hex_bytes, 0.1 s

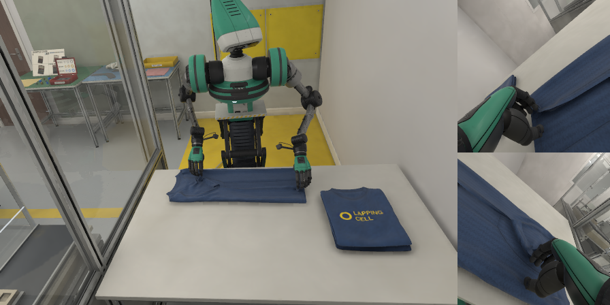R -230 945 1335, 0 99 -11, -9 -11 -99, 30, tips 15 25 124, 21 70 126, 4 69 125, -13 70 121, -27 72 110. L 263 946 1177, -1 97 -23, 7 23 97, 30, tips 15 -24 124, 21 -70 125, 4 -69 125, -13 -69 122, -27 -71 109. Base. Camera 977, -4 53 85, 100 8 0

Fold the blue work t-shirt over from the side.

7C97F77708227F9801ACD8008008008008008008008008008008008008008008007FA8557E27917FD801B03800800800800800800800800800800800800800800800800800800
